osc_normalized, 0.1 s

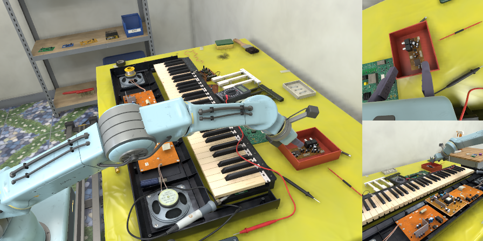R 871 -15 855, 70 -3 -71, -7 -100 -3, 54. Base. Camera 443 -508 1403, 16 78 -60, 96 -26 -9

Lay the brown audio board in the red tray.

[-0.057, 0.006, 0.063, 0.000, 0.000, 0.000, -0.51, 0.000, 0.000, 0.000]
